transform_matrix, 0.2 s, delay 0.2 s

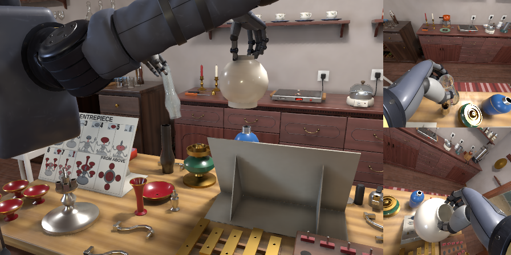R 560 -258 509, 3 6 -100, 97 -22 1, 49, tips 15 12 124, 21 76 125, 4 77 125, -12 69 121, -28 73 109. L 648 137 432, 31 -51 -80, -84 -54 2, 34, tips 15 -23 124, 21 -71 125, 4 -73 125, -12 -66 122, -28 -68 110. Base. Camera -260 -712 571, 75 60 -29, 62 -78 -2
right matrix: 0.222 0.975 0.027 0.560 0.973 -0.223 0.060 -0.258 0.064 0.013 -0.998 0.509; gripper: 0.049; thumb: 0.015 0.012 0.124; index: 0.021 0.076 0.125; middle: 0.004 0.077 0.125; ring: -0.012 0.069 0.121; little: -0.028 0.073 0.109
left matrix: 0.443 -0.841 0.311 0.648 -0.668 -0.541 -0.511 0.137 0.598 0.019 -0.801 0.432; gripper: 0.034; thumb: 0.015 -0.023 0.124; index: 0.021 -0.071 0.125; middle: 0.004 -0.073 0.125; ring: -0.012 -0.066 0.122; little: -0.028 -0.068 0.110
base: 0.000 0.000 0.000

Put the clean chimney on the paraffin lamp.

right matrix: 0.222 0.975 0.028 0.559 0.973 -0.223 0.061 -0.258 0.066 0.013 -0.998 0.510; gripper: 0.035; thumb: 0.017 0.040 0.119; index: 0.020 0.060 0.122; middle: 0.005 0.066 0.122; ring: -0.012 0.068 0.121; little: -0.028 0.072 0.109
left matrix: 0.288 -0.921 0.261 0.633 -0.671 -0.389 -0.632 0.044 0.683 0.007 -0.730 0.428; gripper: 0.019; thumb: 0.016 -0.033 0.122; index: 0.020 -0.065 0.124; middle: 0.004 -0.068 0.124; little: -0.028 -0.069 0.110
